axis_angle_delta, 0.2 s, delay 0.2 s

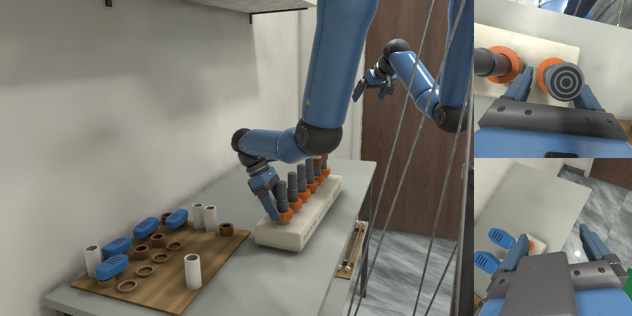R 489 -398 370, 65 -29 -71, -40 -91 0, 94. L 387 129 101, -39 -23 -89, -50 87 0, 70. Base. Camera -384 793 542, 80 -54 -27, -57 -82 -5

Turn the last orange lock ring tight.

right position: 0.0 0.0 0.0
left position: -0.6 0.3 -0.1; rotation: 0.00 0.00 1.00 47.7
base: 0.0 0.0 0.0
